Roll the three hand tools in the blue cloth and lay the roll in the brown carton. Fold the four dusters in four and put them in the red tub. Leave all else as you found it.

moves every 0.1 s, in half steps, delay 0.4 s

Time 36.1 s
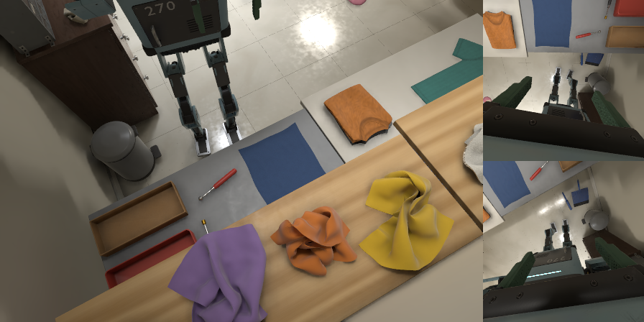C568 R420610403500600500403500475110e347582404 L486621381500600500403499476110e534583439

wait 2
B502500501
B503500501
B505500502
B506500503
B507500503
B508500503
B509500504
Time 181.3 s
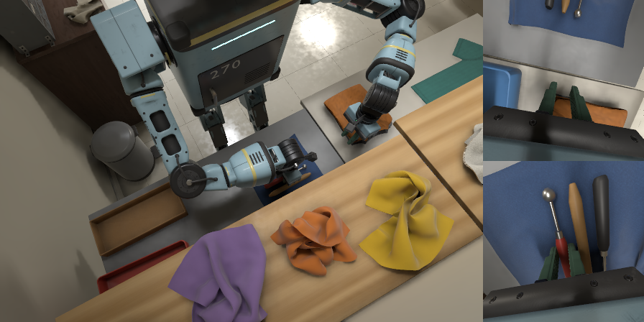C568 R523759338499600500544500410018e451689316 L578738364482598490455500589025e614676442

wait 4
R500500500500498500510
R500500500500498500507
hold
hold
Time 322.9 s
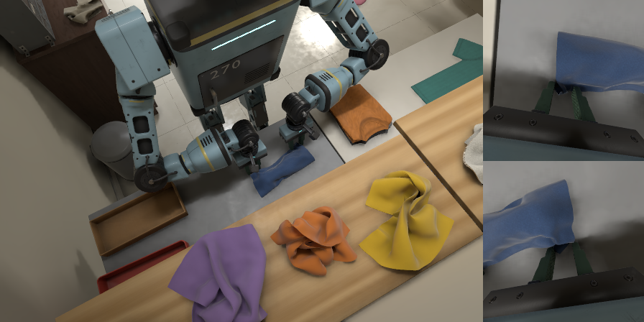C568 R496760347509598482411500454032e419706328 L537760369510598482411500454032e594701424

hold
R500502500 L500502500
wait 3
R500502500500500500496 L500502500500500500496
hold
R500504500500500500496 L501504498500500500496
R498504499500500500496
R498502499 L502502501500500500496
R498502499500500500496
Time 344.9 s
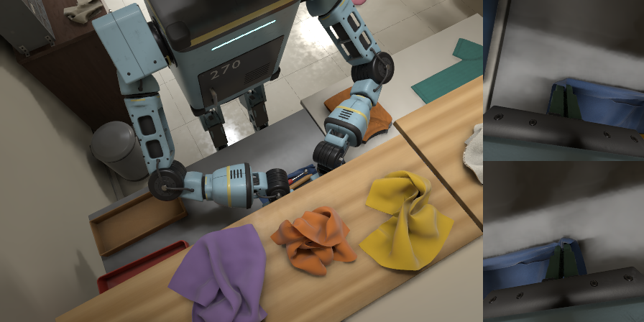C568 R522757297516593466411500455004e436697318 L561757317517593467411500455003e591695402

L500510500
hold
hold
hold
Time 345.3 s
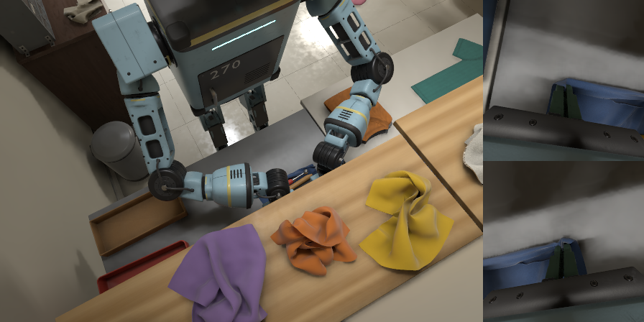C568 R522757297516593466411500455004e436697318 L561757317517593467411500455003e591695402

hold
hold
L502502501500500500523
hold
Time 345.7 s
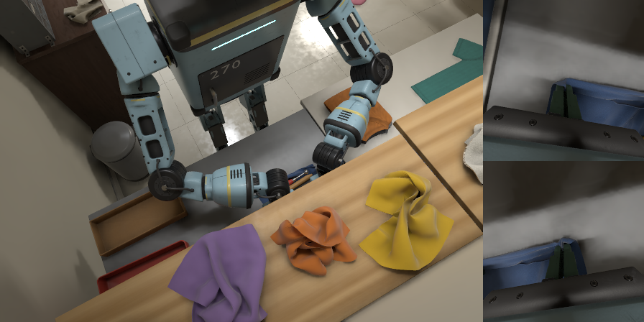C568 R522757297516593466411500455004e436697318 L561759317517593467411500455003e590695402

L500500500
hold
hold
hold
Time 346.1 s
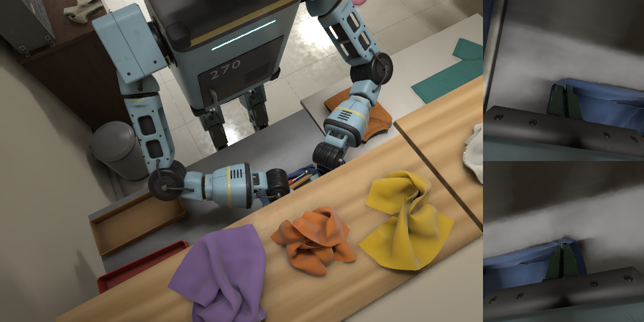C568 R522757297516593466411500455004e436697318 L561759318517593467411500455012e591695402

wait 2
L499474504500500500504
L496448507e520478498
L495442512502500501500
L492452519507500504500
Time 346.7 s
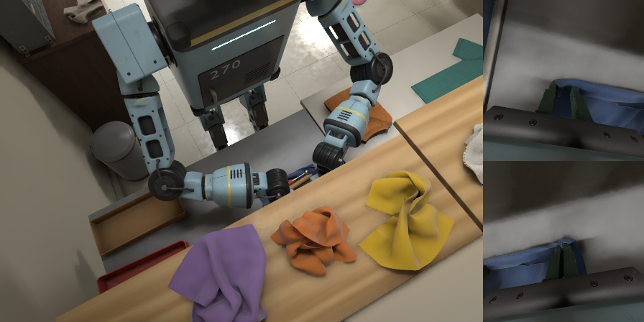C568 R522757297516593466411499455004e436697318 L561759317517593467411500455026e590695402

L487458531512500505500
L481460541513500506500
L478468552515500507500
L476472556515500507500
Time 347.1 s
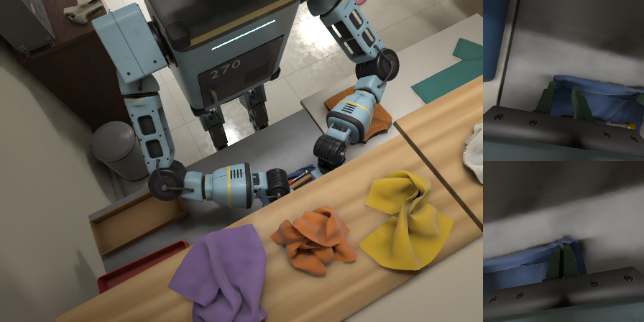C568 R522757297516593466411499455004e436696318 L560749320516593468411499455030e594692402

L476480556515500507500
L475486555515500507500
L475490555515500507500e507498511
L475492555515500507500e507498511
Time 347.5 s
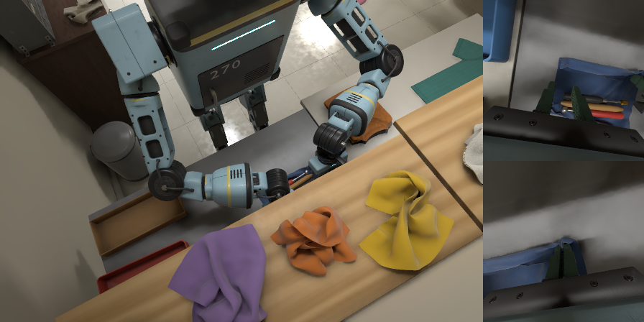C568 R522757297516593466411500455004e436697318 L557741328512596476411500455030e596690403

L476492556513500506500
L474494559513500506500
L473496561515500507500
L475498555515500507500
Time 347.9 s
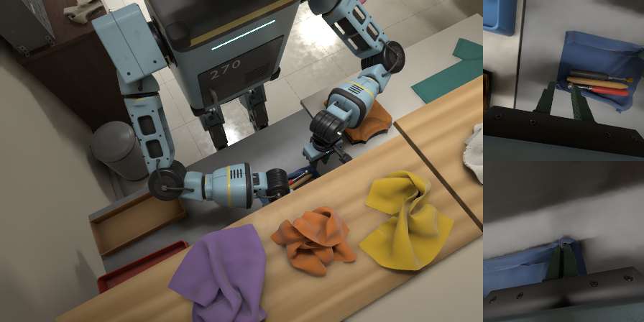C568 R522757297516593466411500455004e436696318 L551737342506599487411500455030e598690406

L486498532
L495500512
hold
hold
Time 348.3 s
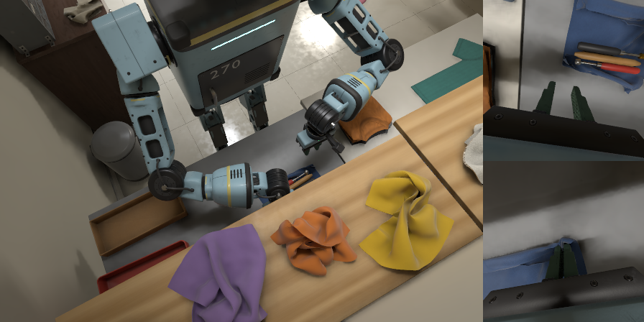C568 R522757297516593466411500455004e436696318 L545736355501600498411500455030e599691410

L499510492500500500530
L500520484
L501524480
L503524481
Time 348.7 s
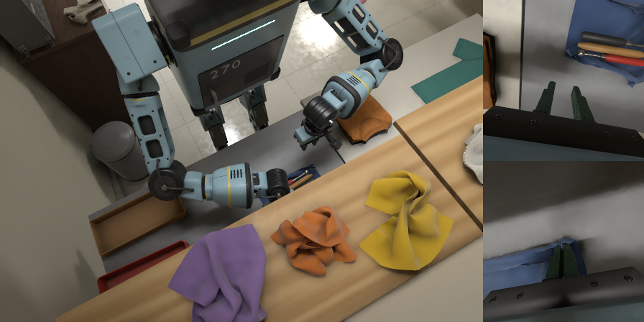C568 R522757297516593466411499455004e436696318 L544736358500600500411500455030e599692411

L501524483
L501524483
L501524483
L501522483
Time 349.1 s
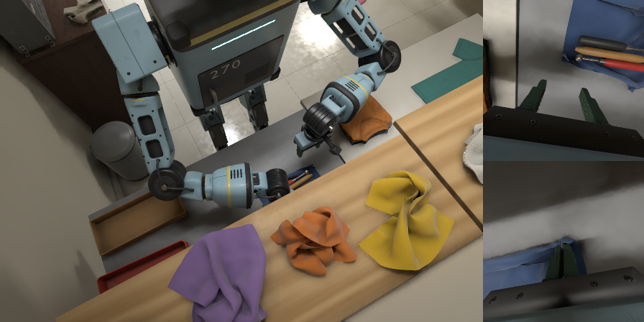C568 R522757297516593466411499455004e436696318 L544740354500600500411500455060e597693410

L502514488
hold
hold
hold
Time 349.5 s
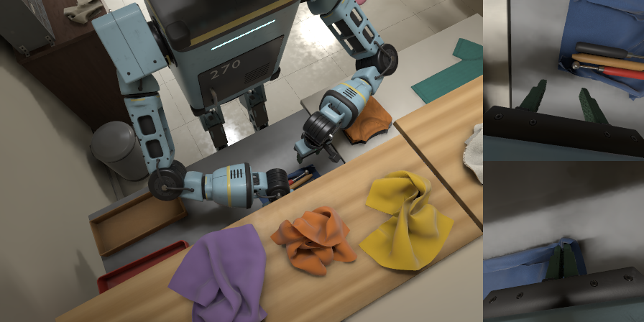C568 R522757297516593466411499455004e436696318 L544746350500600500411500455060e595694409

L508502494493500496496
L517506486484500491500
L518508484481500492496
L516508487481500492500
L511510491485500493496
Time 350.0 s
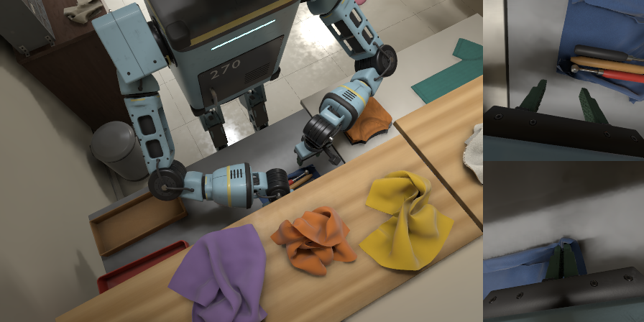C568 R522757297516593466411499455004e436696318 L544747349500600500411500455060e595695408

L504514493490500494500e502500504
L502518494491500495496
L502518494493500496500
L503522497494500498496
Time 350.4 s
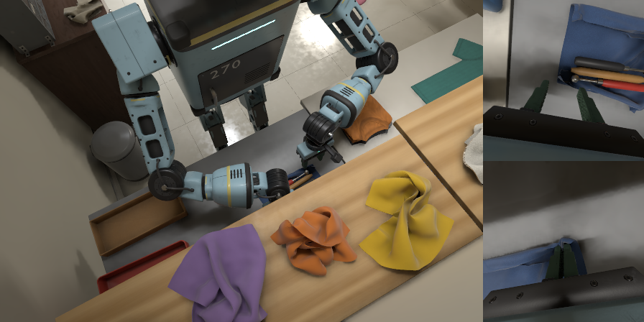C568 R522757297516593466411500455004e436696318 L548748346506599487411500455052e596695411

L501520498493500496500
L500514500495500496496
hold
hold
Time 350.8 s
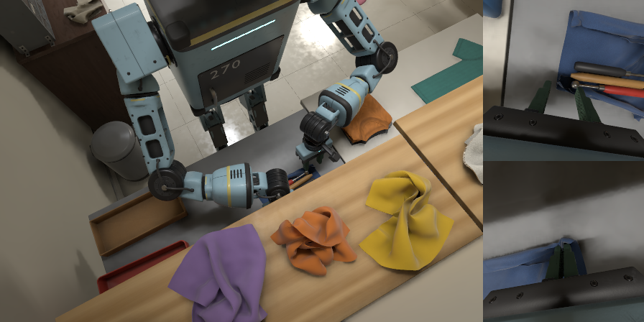C568 R522757297516593466411499455004e436696318 L549751345510598481411500455044e596695412

hold
L500500500500500500496
hold
L500500500500500500496
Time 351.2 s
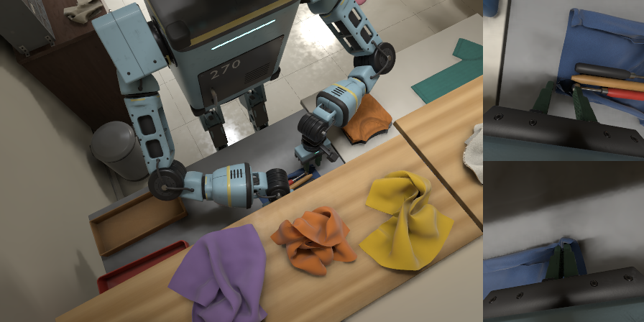C568 R522757297516593466411499455004e436696318 L549755345512597477411500455036e595697413

hold
L500500500502500501496
hold
L501498498500500500496
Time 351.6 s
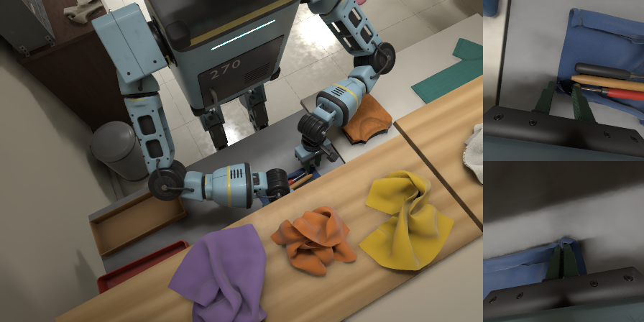C568 R522757297516593466411499455004e436696318 L549755345512597477411500455028e595697413

hold
L500500500500500500496
hold
L500500500500500500496
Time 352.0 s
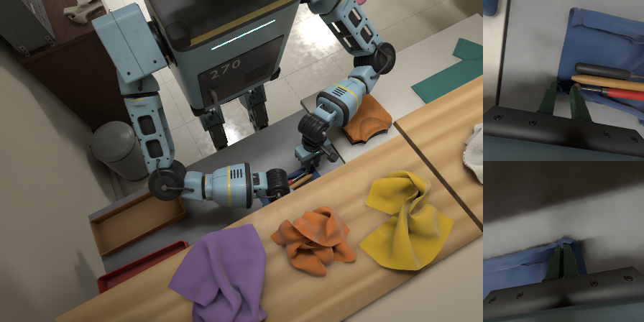C568 R522757297516593466411499455004e436696318 L549755345511597478411500455020e595696413

L500500500
L500500500500500500497
hold
L500500500500500500497
